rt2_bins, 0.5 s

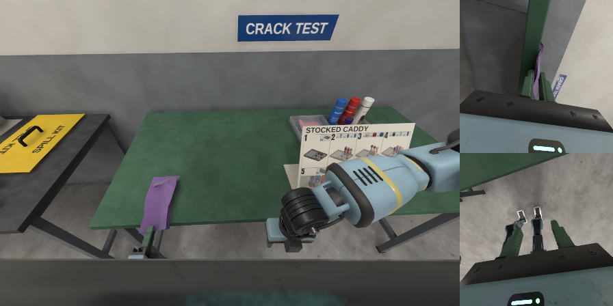R 256 -148 104, 1 0 -100, 1 -100 0, 58. L 327 282 5, 100 3 -2, 2 -1 100, 11. Base. Head 0 46. Camera 93 0 643, 70 0 -72, 0 -100 0

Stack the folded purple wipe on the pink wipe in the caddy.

0 128 128 128 128 128 128 120 128 128 126 127 128 128 254 128 128 128 128 128
